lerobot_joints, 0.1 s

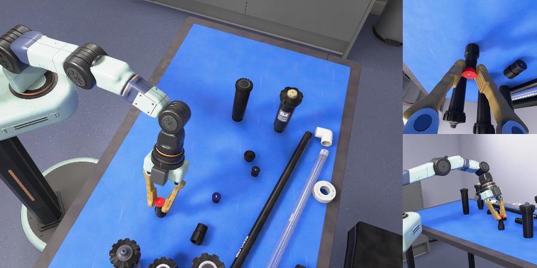R joints 53 67 41 -26 71 92, 238 -395 59, -30 -29 -91, 68 -73 1, 18. Torso joints 623. Camera 149 -726 828, 27 50 -82, 91 -42 5
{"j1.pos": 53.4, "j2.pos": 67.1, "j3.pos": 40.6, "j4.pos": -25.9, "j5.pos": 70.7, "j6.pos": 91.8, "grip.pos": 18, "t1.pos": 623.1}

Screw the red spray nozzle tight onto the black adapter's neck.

{"j1.pos": 53.3, "j2.pos": 68.6, "j3.pos": 37.0, "j4.pos": -25.3, "j5.pos": 73.6, "j6.pos": 91.1, "grip.pos": 40, "t1.pos": 622.3}
